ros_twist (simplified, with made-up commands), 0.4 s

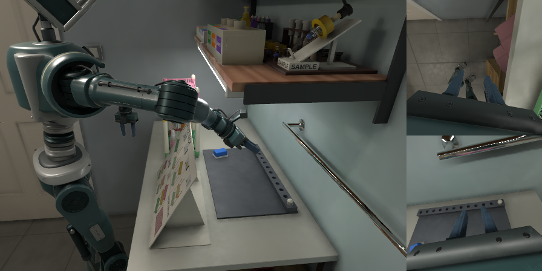R 560 -423 212, 72 -34 -61, -42 -91 2, 31. L 331 270 62, 0 0 -100, 70 -71 0, 46. Base. Camera -88 -990 670, 53 73 -44, 81 -59 0

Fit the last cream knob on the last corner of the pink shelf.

right_twist: {linear: {x: 0.058, y: -0.188, z: -0.149}, angular: {x: 0.11, y: 0.11, z: -0.46}}
right_gripper: {position: 0.031}
left_twist: {linear: {x: 0.000, y: 0.000, z: 0.000}, angular: {x: 0.00, y: 0.00, z: 0.00}}
left_gripper: {position: 0.046}
cmd_vel: {linear: {x: 0.000, y: 0.000}, angular: {z: 0.000}}
